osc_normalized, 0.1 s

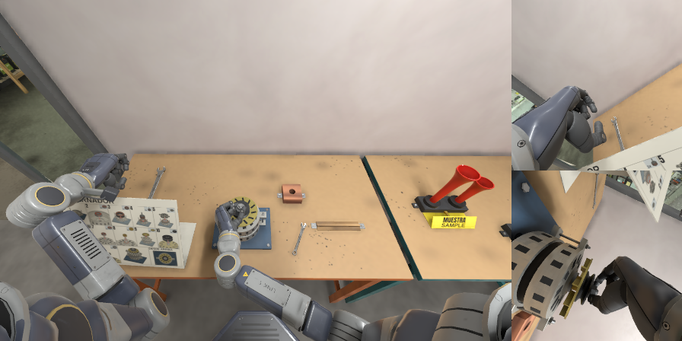R 473 62 177, 80 -52 -30, 55 84 1, 7, tips 14 30 124, 16 58 125, 7 45 62, -10 43 56, -22 42 51. L 493 392 331, 40 0 -91, -91 0 -40, 9, tips 17 -30 106, 18 -64 108, 7 -44 74, -10 -40 66, -21 -39 60. Base. Head 0 50. Camera 111 3 810, 64 0 -77, 0 -100 0

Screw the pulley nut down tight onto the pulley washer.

[0.000, 0.000, 0.000, 0.000, 0.000, 0.000, 1.00, -0.001, -0.007, 0.006, -0.006, 0.005, 0.006, 0.000, 0.000, 0.000, 0.000, 0.000, 0.000, 0.000, 0.000, 0.000, 0.000, -0.002, 0.001, 0.000, 0.000, 0.000, 0.80, 0.000, 0.000, 0.000, 0.000, 0.000, 0.000, 0.000, 0.000, 0.000, 0.000, 0.000, 0.000, 0.000, 0.000, 0.000, 0.000, 0.000, 0.000, 0.000, 0.000]
